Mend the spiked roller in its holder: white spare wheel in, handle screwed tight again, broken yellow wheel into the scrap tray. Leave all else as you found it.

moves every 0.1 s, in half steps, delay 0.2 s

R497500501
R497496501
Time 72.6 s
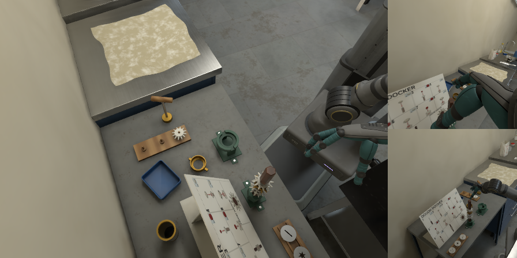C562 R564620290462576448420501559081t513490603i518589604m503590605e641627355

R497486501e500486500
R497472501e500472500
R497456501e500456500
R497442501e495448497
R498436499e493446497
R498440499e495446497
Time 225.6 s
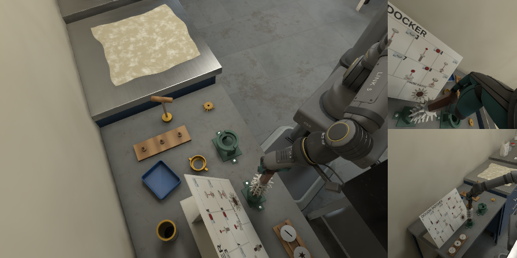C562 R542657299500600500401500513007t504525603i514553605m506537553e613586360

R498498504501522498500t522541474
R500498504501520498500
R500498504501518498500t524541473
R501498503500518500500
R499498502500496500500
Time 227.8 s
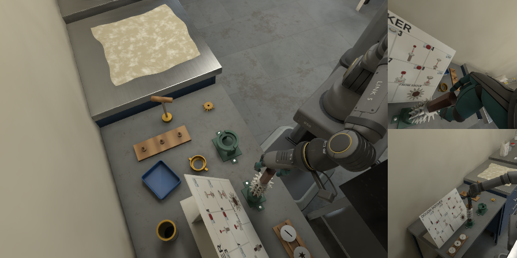C562 R542657299500600500405500531024t511514604i513565605m505536560e610588356

R497466501
R497484501e490500511
Re485500513
Rt501501501
Re483500512
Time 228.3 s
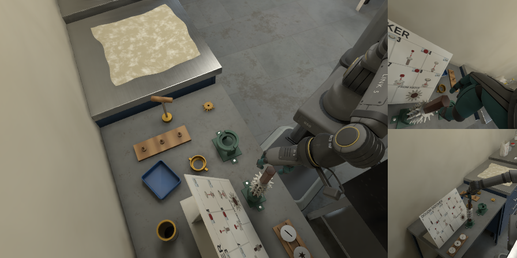C562 R542651299500600500405499530022t512515604i513563605m505536562e611587357

hold
Re478502514
Re475504515
Re471506519
Re466506520
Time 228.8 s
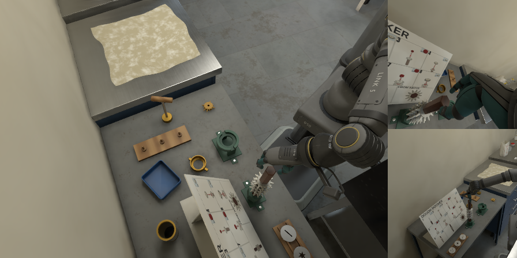C562 R542651299500600500405500530021t513516605i513563605m505536562e607587359

R498490510492500498500t500498500i500502500e490500526
R493472534477504498500
R484474566462510495500
R474510596458520491500
R464552618455528488500
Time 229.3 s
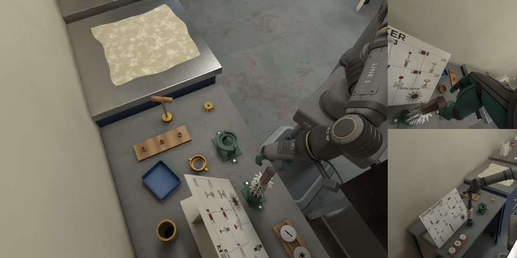C562 R541649302501600493405503531023t513515605i513565605m505536562e605587364

R460580631451536486500
R461590639445544490500
R465594639444552496500
R469596636447558504500
R472598635453564511500
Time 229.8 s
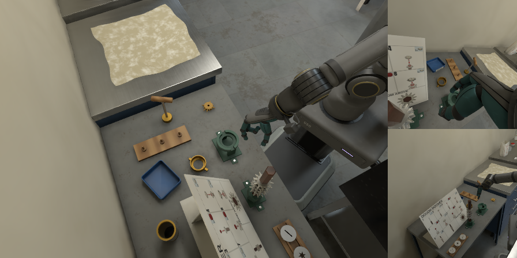C562 R535661326503591458415524547024t513514605i513565605m505536562e626586361

R473598631461568517500
R475598628471568519500
R475594623483568521500
R475594623497568521500e401514550
R475594628510568516500
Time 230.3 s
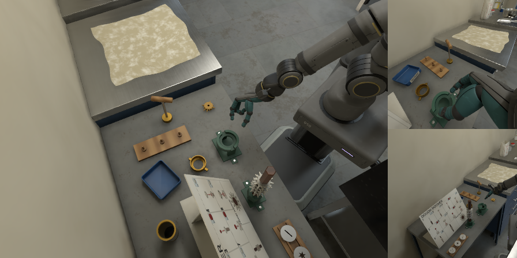C562 R528680352470573438440536571024t513514605i513565605m505536562e618585367

R474598629521566512500
R472594620529560509500
R475586603535554506500
R476572584538546505500
R482552558536536504500
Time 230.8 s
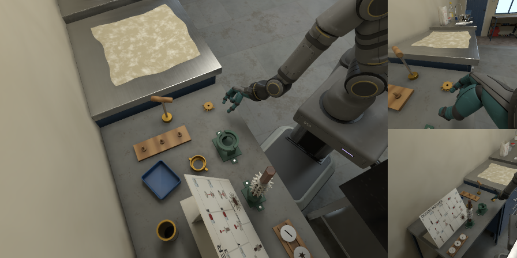C562 R521700380439572467476523594024t513514605i513565605m505536562e595591378

R486534535531524504500
R490518515521514503500
R493508506513508502500
hold
hold
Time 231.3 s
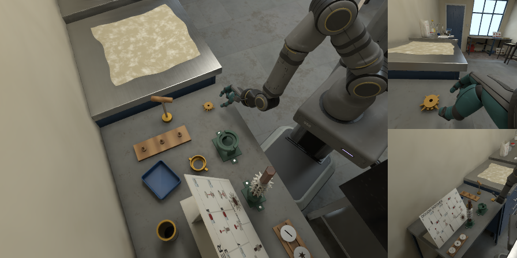C562 R518709392434575497496501600024t513514605i513565605m505536562e578602380

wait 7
R501500498
hold
hold
hold
R478508500500502500500
R455518501500504500500
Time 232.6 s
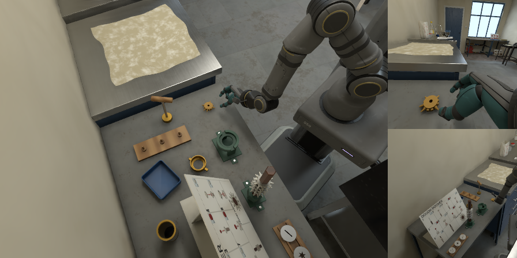C562 R518709391433575498497500600024t513514605i513565605m505536562e577603380

R436526500500506500500
R434528500500506500500
R449530500500506500500
R469532501
R486532502
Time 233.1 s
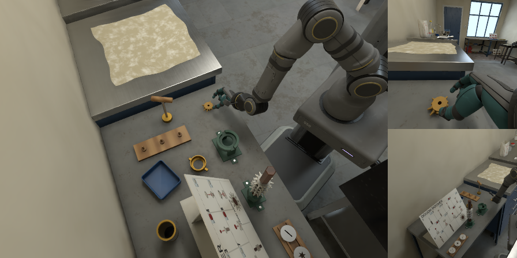C562 R509713392434575500500500600024t513514605i513565605m505536562e572609380

R494530499t500504500i500497500
R498520499t500506500i500495500
Rt500506500i500495500
R500504500498500499500t500501500i500495500
Ri500495500
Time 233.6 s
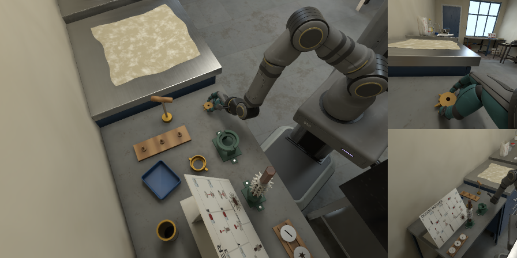C562 R505719392434575502502500600021t513516605i513563605m505536562e567615380

Ri500494500
Rt499501499i500494499
Ri500493499
R497502496500500500500
R495492491500498500500t499501500
R489476481500492500500t499501500i500494500
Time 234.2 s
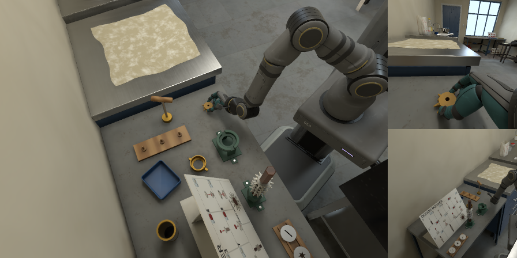C562 R505719392434575501502500600021t514515605i513560606m505536562e567615380

R476462458500480500500
R455458426500464500500t500504499i500498499e515476492
R437460395500448500500t500509499i500494498m500500499
R423462377500438500500t501512498i501492497m500500497
R418464368499432502500t500510499i501492498
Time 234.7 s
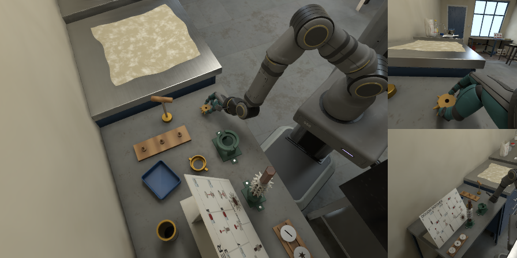C562 R502714386434575495493500600021t513513605i513557606m505536562e569612378

R417468363499430502500m500500497
R416474360498430499500t500508499m500500497
R415480358498430499500e479528488
R414486360500430500500t501508499m500500497
R414492360499430502500
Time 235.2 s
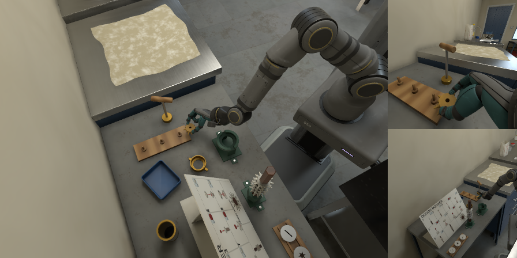C562 R485708358443575465448500586019t513515605i513557605m505536558e569612374

R417496368499434502500
R426498381499442502500m500501499
R441498406500454500500i501493499
R457498431500466500500
R472498456500478500500
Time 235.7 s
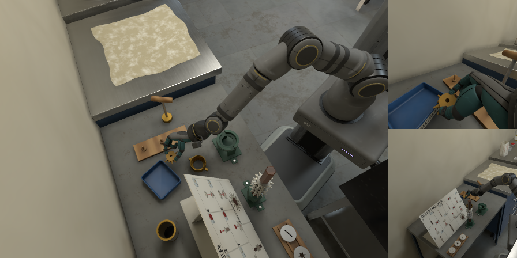C562 R468706329466575443415501552019t513515605i513557605m505537555e562622369

R486500478
Rt500506499
Rt500504500i500495499m500500501
R500500500497500501500m500500502
Rt500505499
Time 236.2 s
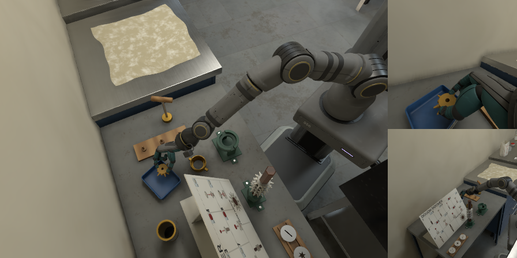C562 R463706319476575439407501538019t513516605i513558606m505537554e560629365

hold
hold
R493506481501510498500
R488512465501520498500
R484518455502524501500
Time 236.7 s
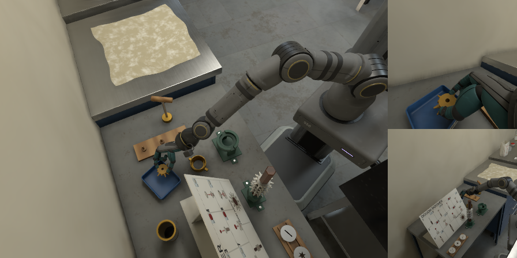C562 R463706319475574438407501538020t513515604i512558606m505537556e559629366

R486524460501520503500
R492532474501514503500
R497540488t500506500i501494499
R500542496t500505500i501495499m500500501
R500538500t500504499i501496499
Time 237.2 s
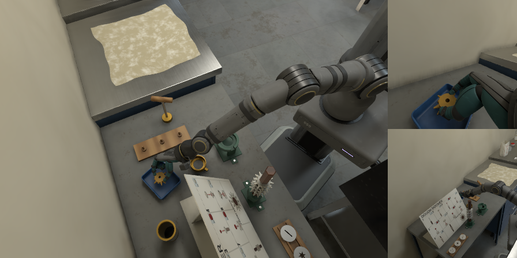C562 R460711312468575442413501549020t513515604i512558606m505537556e561634349

R500524500t500501500i500499500m501500500
Rt500499500i499500500m500500499
Rt500499500i499501500
R500500500498500499500t500498500i500502500
Rt500497500i500503500
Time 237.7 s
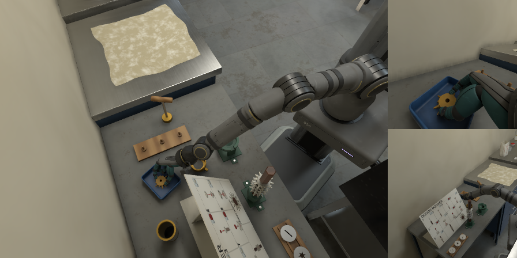C562 R460717312467575442414500550021t513514605i512558606m506537556e560639348

Rt500495500i500507500m500500501
Rt500498500i500507500m500501503
Rt500501500i500504500m500500505
R500486500
R500464500m500499503
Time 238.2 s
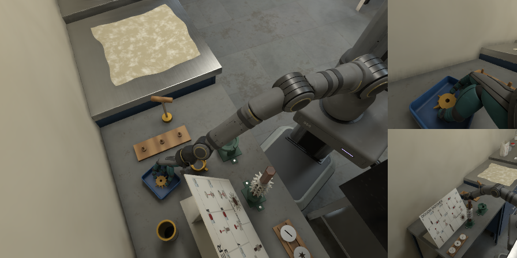C562 R460718312467574442414501550028t513510605i512565606m505537557e560640349

R504442502t500496500i501505500m500500502
R514426504t500490500i501511500
R531418515m500500501
R558408523
R581402530
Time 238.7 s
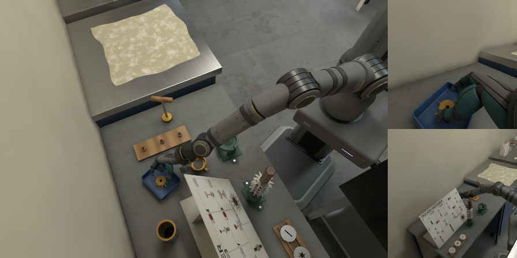C562 R461710312467574442414501550034t513508605i513571606m505537562e562633348

R596396532
R594404531
R582416528
R564436524503498499500
R547452518
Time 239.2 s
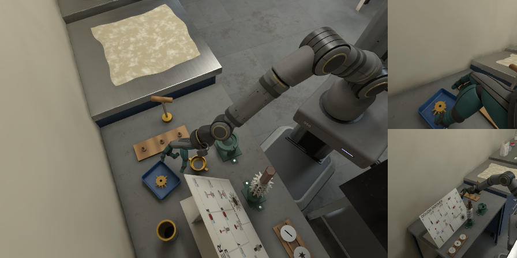C562 R476690318466574442414501551043t513502605i513577606m505537562e572609357

R530470512
hold
hold
hold
hold
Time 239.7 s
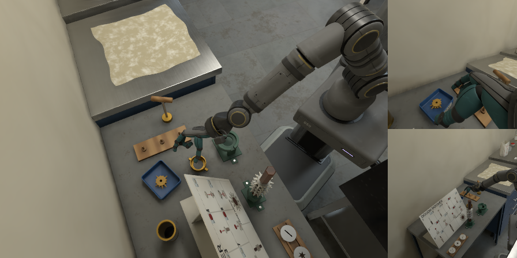C562 R486680321467575442413500550043t513502605i513577606m505537562e582599360

hold
hold
hold
hold
hold
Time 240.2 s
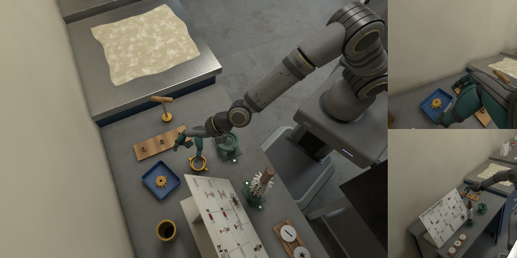C562 R486680321467575442413500550043t513502605i513577606m505537562e582599360

hold
hold
hold
hold
hold
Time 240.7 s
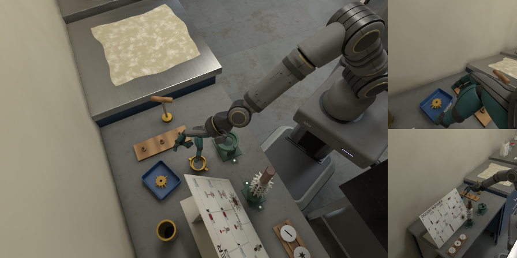C562 R486680321467575442413500550043t513502605i513577606m505537562e582599360

done
